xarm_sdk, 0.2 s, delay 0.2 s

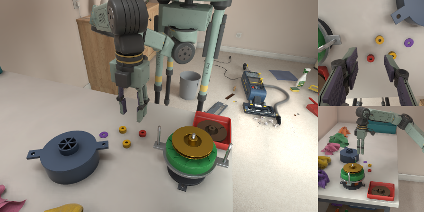R 721 -19 156, 1 1 -100, -3 -100 -1, 45. Base. Camera 1104 176 489, -77 -23 -59, -32 95 4
arm.set_servo_cartesian([720.7, -18.8, 155.9, -179.6, -0.3, -1.8])
arm.set_gripper_position(322)
base.move(0.0, 0.0, 0.0)

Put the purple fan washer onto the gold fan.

arm.set_servo_cartesian([710.4, -122.4, 86.1, -179.9, -0.1, -1.8])
base.move(0.1, 0.0, 0.0)
